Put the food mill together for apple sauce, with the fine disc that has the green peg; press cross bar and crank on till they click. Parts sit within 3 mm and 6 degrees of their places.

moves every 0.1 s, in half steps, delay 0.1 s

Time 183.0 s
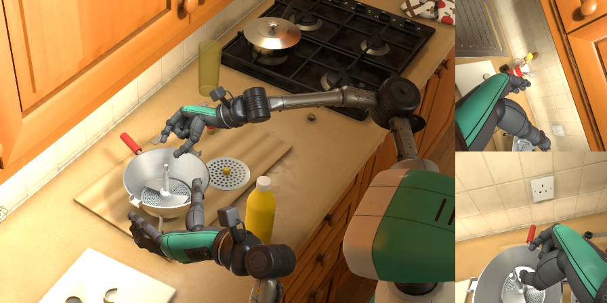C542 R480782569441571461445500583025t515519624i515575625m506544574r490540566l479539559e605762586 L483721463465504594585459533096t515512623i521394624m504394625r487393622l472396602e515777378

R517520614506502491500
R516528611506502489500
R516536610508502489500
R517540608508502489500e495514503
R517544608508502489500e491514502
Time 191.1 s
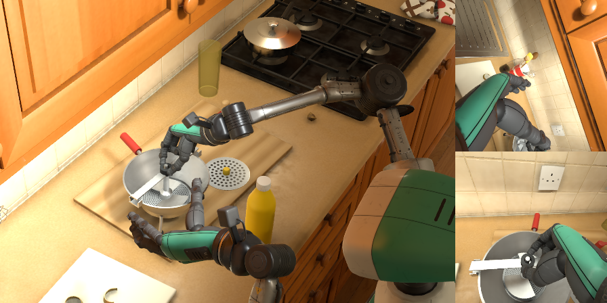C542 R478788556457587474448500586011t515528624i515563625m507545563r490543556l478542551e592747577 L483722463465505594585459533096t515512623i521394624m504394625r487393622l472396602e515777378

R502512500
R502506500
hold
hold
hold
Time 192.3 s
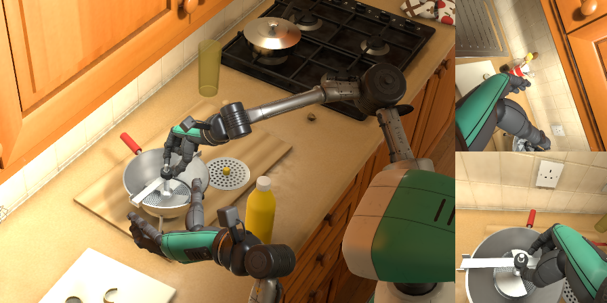C542 R481790559466592479448500586015t515525624i515566625m507545563r490543556l478542551e592745576 L483722463465505594585459533096t515512623i521394624m504394625r487393622l472396602e515777378

R487496534513500478500m500499506l500499503
R477502532511500484500i500505500r500498507l501497504
R476504526508500489500m500500506l501498505
R487502516m500500506l500500503
Rr500500502l500500503
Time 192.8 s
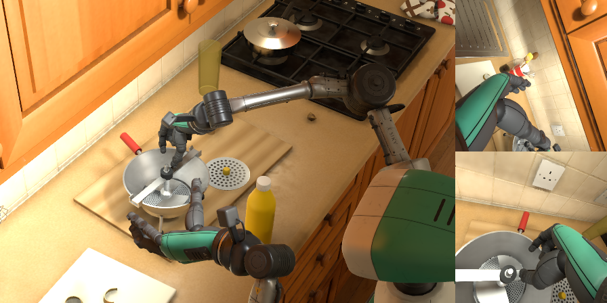C542 R478790567480597488448500586023t515521624i515573625m507544570r490541563l479539556e585742572 L483722463465505594585459533096t515512623i521394624m504394625r487393622l472396602e515777378

R500498500500500500500r500500502
Rl500500502
Rr500500502l500500501
R500502500m500500501
R502508500
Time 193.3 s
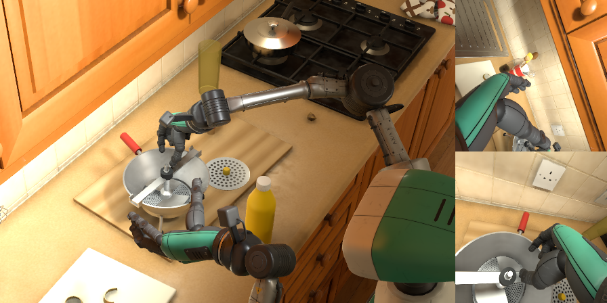C542 R477790568481597488448500586023t515520624i515573625m507544574r490541565l478539559e584742571 L483721463465505594585459533096t515512623i521394624m504394625r487393622l472396602e515777378

R502512500
R500514500
R500514498
R500520500
R500526500
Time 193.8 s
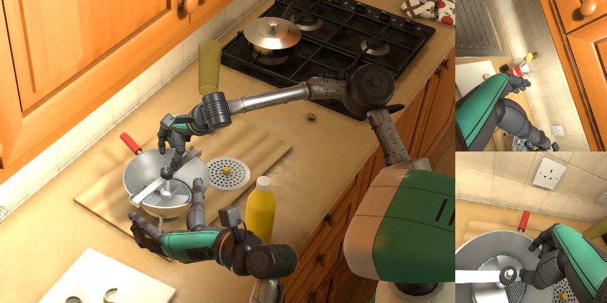C542 R478792567480597488448500586022t515522624i515573625m507544574r490541566l478539559e584743571 L483721463465504594585459533096t515512623i521394624m504394625r487393622l472396602e515777378

R498530502
R498530502
Rt499497501
hold
Rt498497502
Rt498496502
R495500503500500500500t499498501i500499500
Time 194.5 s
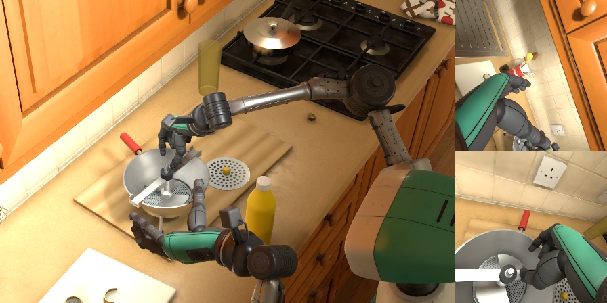C542 R478792567480597487448501586021t516522624i515573625m507544574r490541566l478539559e584743572 L484721462465504594585459533096t515512623i521394624m504394625r487393622l472396602e515777378

R497478504499502504500t499502500i500495500m500500499r500500499
R500452508498502512500t499498500i500499500m499500500r499500500
R520434531494500519500t500499500
R541438559490500520500t500499500
R556462587488500520500
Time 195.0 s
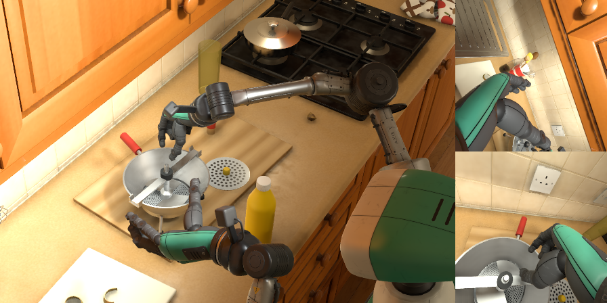C542 R478785570474595484449500586021t515522624i515571625m506544574r490540566l478539559e588742573 L482722463465505594585459533096t515512623i521394624m504394625r487393622l472396602e515777378

R559488600488500518500r501500500e583568554
R558506604491500516500
R558512604491500514500
R559518600491500516500
R561524600490500520500
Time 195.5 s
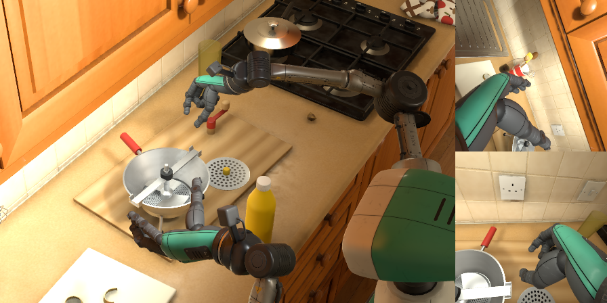C542 R491780591461589477449500586021t515522624i515572625m506544574r490540566l478539559e608758584 L483721463465505594585459533096t515512623i521394624m504394625r487393622l472396602e515777378

R561530600488500520500
R559532600488500518500
R557532600491500516500
R557532600491500516500
R558532598490502518500
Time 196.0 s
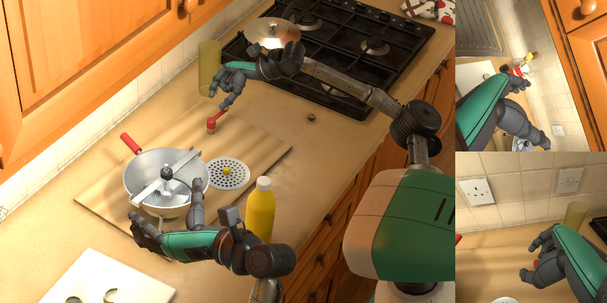C542 R505786616447579468448500586021t515522624i515572625m506544574r490540566l478539559e622781588 L483721463465505594585459533096t515512623i521394624m504394625r487393622l472396602e515777378

R558532598490502518500
R553532590491500516500e509528496
R545526579491500513500e505510497
R529516547496500507500e502500500
R510504518499502504500
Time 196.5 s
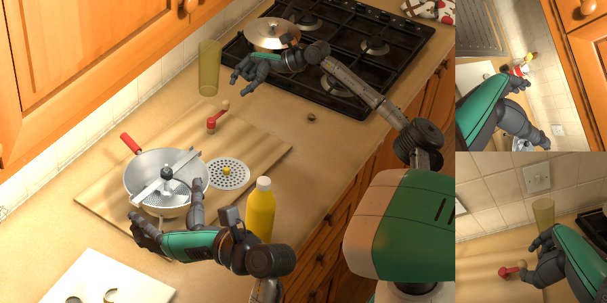C542 R519794639436567462449500586021t515522624i515572625m506544574r490540566l478539559e625792586 L483721463465505594585459533096t515512623i521394624m504394625r487393622l472396602e515777378

hold
hold
hold
R482518488498498500500
R466534477
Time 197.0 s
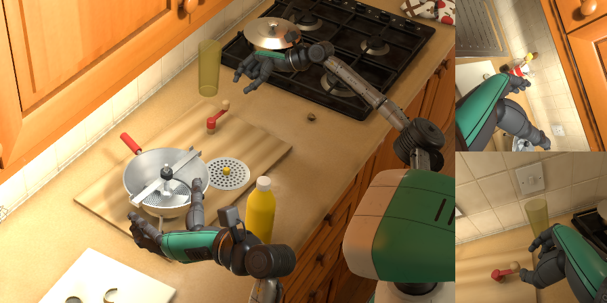C542 R521795643434565462449499586021t515522624i515572625m506544574r490540566l478539559e625792586 L483721463465505594585459533096t515512623i521394624m504394625r487393622l472396602e515777378

R461540474
R466534477
R475528485
R482522488
R491512494
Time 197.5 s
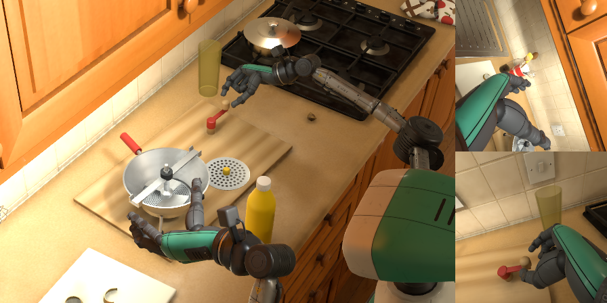C542 R514803638435565461448500586021t515522624i515572625m506544574r490540566l478539559e624790587 L483722463465505594585459533096t515512623i521394624m504394625r487393622l472396602e515777378

R496504497
hold
hold
Rt500503500i500497500
R500500500t500505500i500495500
R500502500t500505500
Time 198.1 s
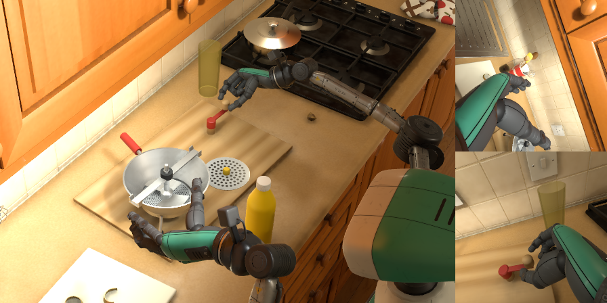C542 R512805637435565461448500586019t515523624i515571625m506544574r490540566l478539559e624790587 L483721463465505594585459533096t515512623i521394624m504394625r487393622l472396602e515777378

Rt500505500i500495500
R500502498t500504500i500495500
Rt500504500i500495500
Rt500504500i500495500
R500500500t500502500i500499500
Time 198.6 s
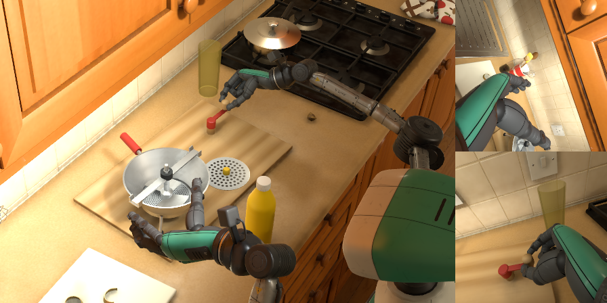C542 R512805637435565461449500586009t515530625i516564626m506544574r490540566l478539559e624790587 L483721463465505594585459533096t515512623i521394624m504394625r487393622l472396602e515777378

Rt500506498i500492498m501500499r500500499
Rt501514496i502485495m501500497r500500497l501500498
Rt501519493i503480492
R500490500m500500497r500500497l501501497
R500472500t502520493i504481493m500500497r499500497
R498450491i503481493m500500497l500500498
R491436474m500500497r500500497l500500498
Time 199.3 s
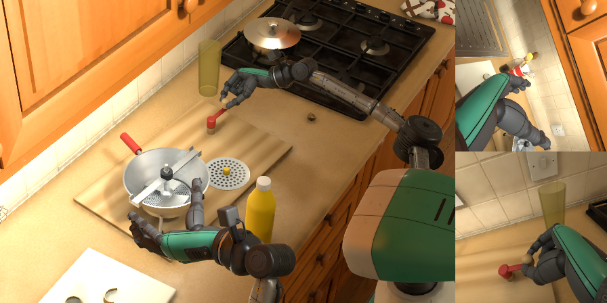C542 R511805637435565461448500586007t515531624i515561625m507544571r491540563l479540556e624790587 L483722463465505594585459533096t515512623i521394624m504394625r487393622l472396602e515777378

R484434448
R474438425m500500497r500501497l500501498
R471444414498498500500
R468444410m500500497r500501498l500501498
R468446408
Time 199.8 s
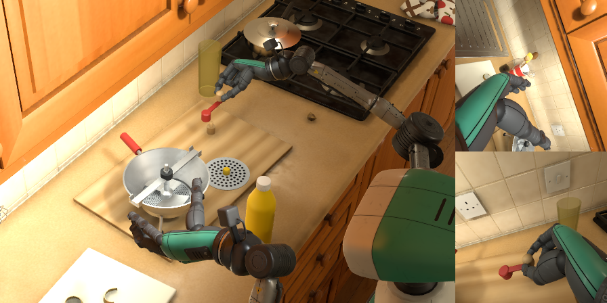C542 R508790626434565461449500586007t515531624i515561625m507544566r490541559l479540553e624788587 L483721463465505594585459533096t515512623i521394624m504394625r487393622l472396602e515777378

R468448406m500501498r500501498l500501498
R468456406
R467462403
R465468401500498500500
R464476399
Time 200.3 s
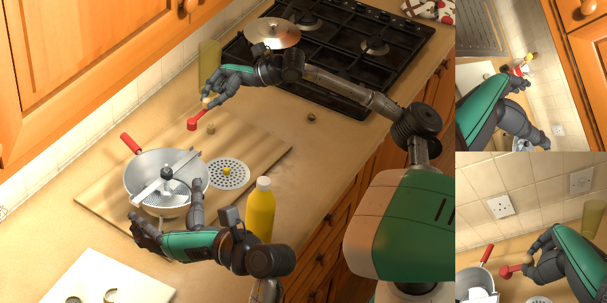C542 R499778603435565460448501585007t515531624i515561625m507545563r490542556l478542551e621780588 L483721463465505594585459533096t515512623i521394624m504394625r487393622l472396602e515777378

R464484397
R466490397e475450495
R470498406500498502500
R475510423
R482510449
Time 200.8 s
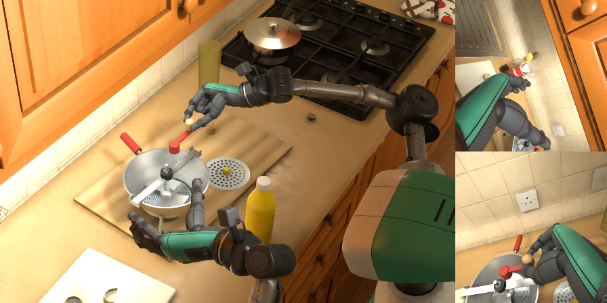C542 R490773575435565459447500585007t515531624i515561625m507545563r490542556l478542551e615767587 L483722463465505594585459533096t515512623i521394624m504394625r487393622l472396602e515777378

R493506476
hold
hold
hold
R500500500
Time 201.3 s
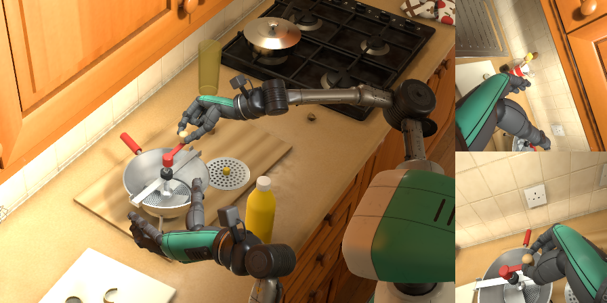C542 R487775568435564459447500585007t515531624i515561625m507545563r490542556l478542551e613763586 L483721463465505594585459533096t515512623i521394624m504394625r487393622l472396602e515777378

hold
R500502500500504500500
R500504500500508500500
R500508498500510500500
R500512498
R500516500
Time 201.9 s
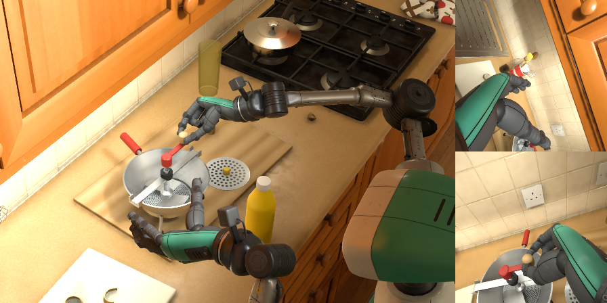C542 R487776568433564462450500587007t515531624i515561625m507545563r490542556l478542551e613763586 L483721463465505594585459533096t515512623i521394624m504394625r487393622l472396602e515777378

R500516500
R500512500
hold
hold
hold
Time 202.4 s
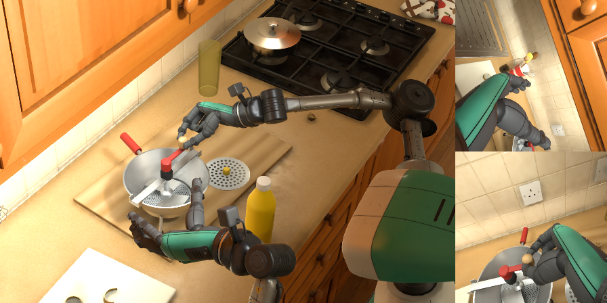C542 R487779568433564462451500587007t515531624i515561625m507545563r490542556l478542551e613764586 L483721463465505594585459533096t515512623i521394624m504394625r487393622l472396602e515777378

R500500500t501510497i501490497
R500500500502498498500t500501500i500499500
R498492500510492490500t500499500i500501500
R495480497518484481500t500498500i500501500
R489472494521480476500t500498500i500502500
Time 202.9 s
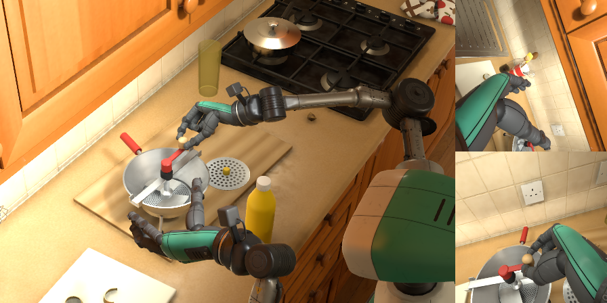C542 R487779568436567462449500586010t515529624i515563626m507545563r490542556l478542551e612763586 L483721463465505594585459533096t515512623i521394624m504394625r487393622l472396602e515777378

R487474493522478474500t500498500i500502500
R484478491524478474500t500495500i500506500m500498503r500500503l501498502
R480482488524478474500m500499503r500499504l501498503
R465490481524478474500m500498507r500498508l501498506
R451498472522478474500m499500506l500499505
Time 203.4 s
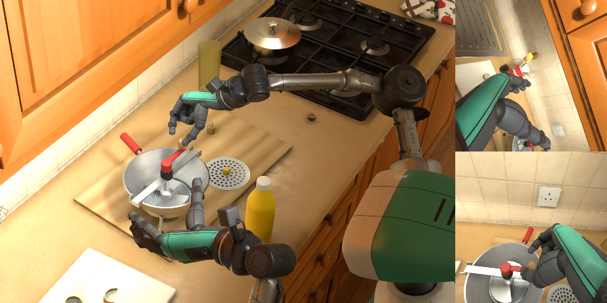C542 R484774566462587469432497574018t514524624i515569625m507544566r490541559l479540553e603749580 L483721463465505594585459533096t515512623i521394624m504394625r487393622l472396602e515777378

R444508466522480474500i500501500m499500506l500499503
R448516467521480476500m500500502r500500502l500500502
R462528476518484481500m500500502r500500502l500500502e439492471
R478532487513488488500m500501502
R493524496507494495500
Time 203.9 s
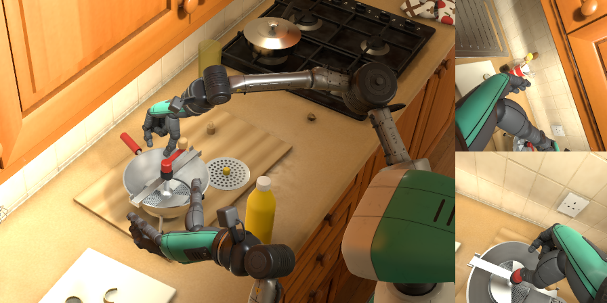C542 R472779560485597480421500561019t514523624i515571626m506543573r490540566l479539559e585740570 L483722463465505594585459533096t515512623i521394624m504394625r487393622l472396602e515777378

hold
hold
R500498500500500500500
hold
hold
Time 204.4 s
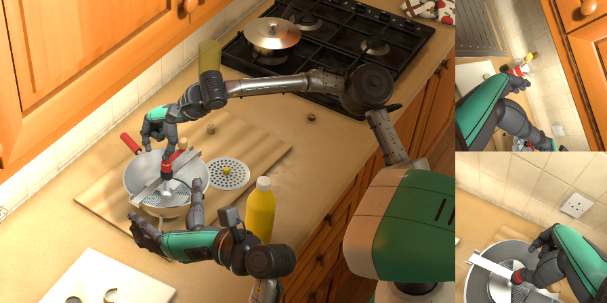C542 R472781559487597482420500559019t514523624i515571626m506544574r490540566l478539559e582741569 L483721463465505594585459533096t515512623i521394624m504394625r487393622l472396602e515777378

R500502500
R500508500
R502512500
R502514500
R500520500
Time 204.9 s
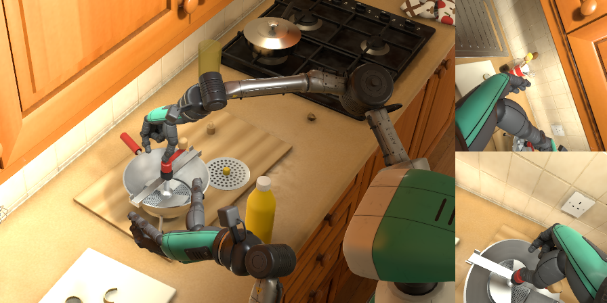C542 R472782559487597482420500559019t515524624i515571626m506544574r490540566l478539559e582741569 L483721463465504594585459533096t515512623i521394624m504394625r487393622l472396602e515777378

R500524500
R498530502t500499501
R498532502t500498501
R498534502
Rt500496502
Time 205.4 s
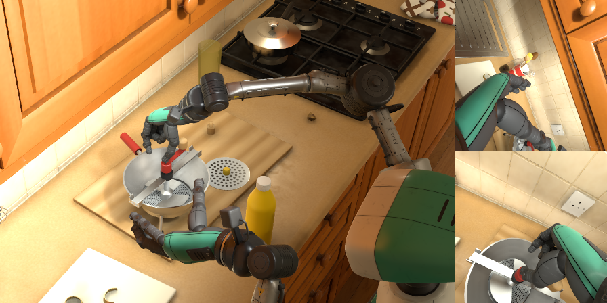C542 R472782559486597481420500559017t515525624i515571626m506544574r490540566l478539559e583741570 L484721463465504594585459533096t515512623i521394624m504394625r487393622l472396602e515777378

R495532503
Rt500495502
Rt500494502
R495502503500500500500t500491501i500502500
R495490503500502498500t500484501i500508500
R499474504t499476500i499513500
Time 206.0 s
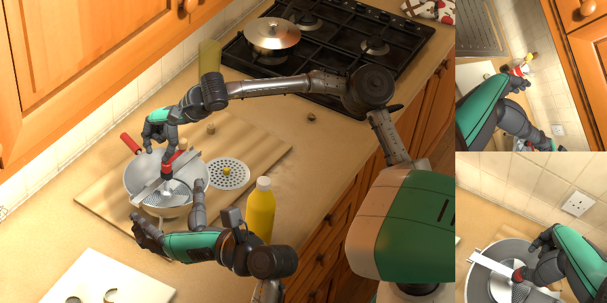C542 R473782559487597481419501559018t516525625i515571626m506544574r490540566l478539559e582741570 L484721463465504594585459533096t515512623i521394624m504394625r487393622l472396602e515777378

R520452510497500505500i500516500
R541440521492500511500t500491499i500513500
R558454536483500515500
R564476546474500519500
R571492553469500520500
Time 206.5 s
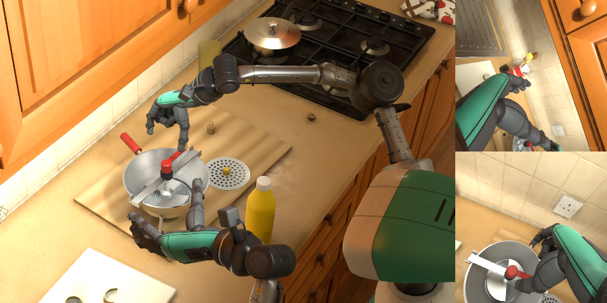C542 R478772563482595476420500560050t515502624i515590626m506544574r490540566l478539559e590741573 L483721463465504594585459533096t515512623i521394624m504394625r487393622l472396602e515777378

R578494557469500522500t500501500
R582494556469500522500
R582494556469500520500
R575496550472498519500
R564496544476498516500
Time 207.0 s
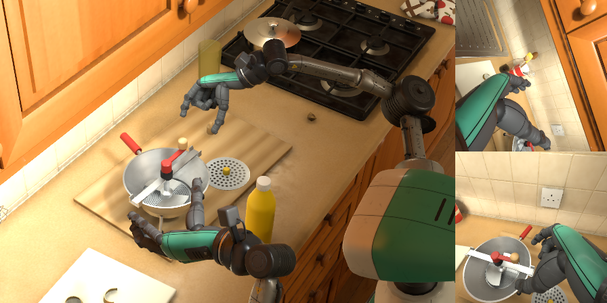C542 R497769576464580453420500560050t515503624i515591626m506544574r490540566l478539559e614763586 L483721463466504594585459533096t515512623i521394624m504394625r487393622l472396602e515777378

R539498526486498509500
R514500511493500503500
hold
hold
hold
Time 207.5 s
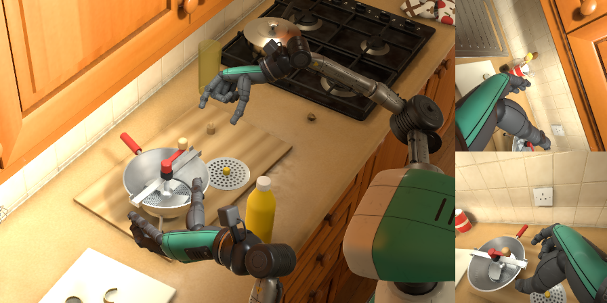C542 R505768581458571444420500560050t515503624i515591626m506544574r490540566l478539559e620775588 L483721463465505594585459533096t515512623i521394624m504394625r487393622l472396602e515777378

hold
hold
R502500502
hold
hold
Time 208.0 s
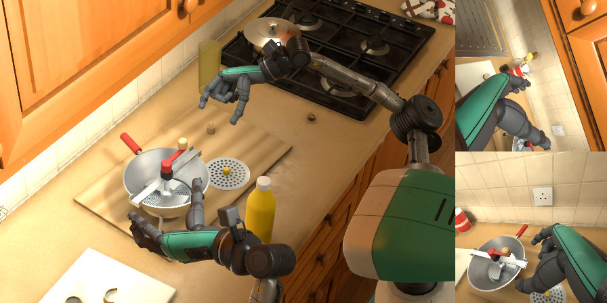C542 R505768582458571444420501560050t515503624i515591626m506544574r490540566l478539559e620775588 L483721463465505594585459533096t515512623i521394624m504394625r487393622l472396602e515777378

hold
hold
hold
hold
hold
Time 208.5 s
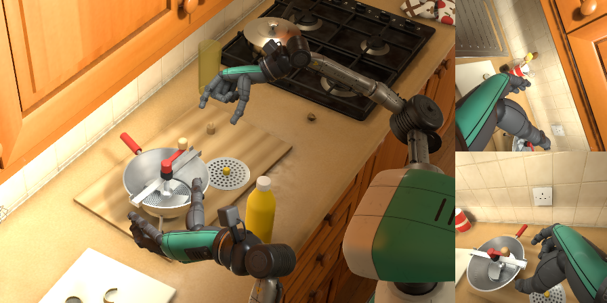C542 R505768582458571444420501560050t515503624i515591626m506544574r490540566l478539559e620775588 L483721463465505594585459533096t515512623i521394624m504394625r487393622l472396602e515777378

hold
hold
hold
hold
hold
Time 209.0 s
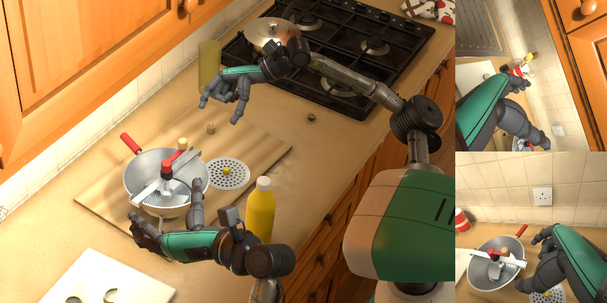C542 R505768582458571444420501560050t515503624i515591626m506544574r490540566l478539559e620775588 L483721463465505594585459533096t515512623i521394624m504394625r487393622l472396602e515777378

done
